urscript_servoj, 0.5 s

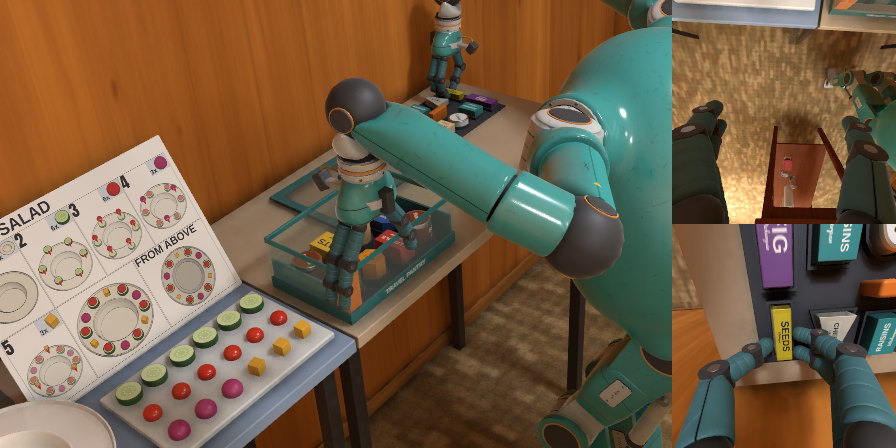R joints 112 57 -106 61 118 -70 -69, 631 -285 26, 1 7 -100, 0 100 7, 20, tips 0 -20 145, 12 17 146, -12 17 146. L joints -65 63 107 111 -69 115 -101, 105 577 254, 0 0 -100, -1 -100 0, 126, tips 0 75 145, 12 -74 147, -12 -74 147. Torso joints 431. Base. Camera -562 1269 960, 61 -58 -55, -74 -67 -12
servoj([1.9516, 0.9894, -1.8529, 1.0566, 2.0625, -1.2229, -1.2096]) # right
rq_move(214) # right
set_thumb([0.000, -0.020, 0.145]) # right
set_index([0.012, 0.017, 0.146]) # right
set_middle([-0.012, 0.017, 0.146]) # right
servoj([-1.1403, 1.0980, 1.8628, 1.9388, -1.2019, 2.0073, -1.7636]) # left
rq_move(0) # left
set_thumb([0.000, 0.075, 0.145]) # left
set_index([0.012, -0.074, 0.147]) # left
set_middle([-0.012, -0.074, 0.147]) # left
set_torso([0.431])
set_base([0.000, 0.000, 0.0000])

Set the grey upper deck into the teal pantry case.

servoj([2.0459, 1.0307, -1.8985, 1.1324, 2.0832, -1.2451, -1.0155]) # right
rq_move(207) # right
set_thumb([0.000, -0.021, 0.145]) # right
set_index([0.012, 0.019, 0.146]) # right
set_middle([-0.012, 0.019, 0.146]) # right
servoj([-1.1403, 1.0986, 1.8587, 1.9409, -1.2037, 2.0056, -1.7626]) # left
set_torso([0.432])
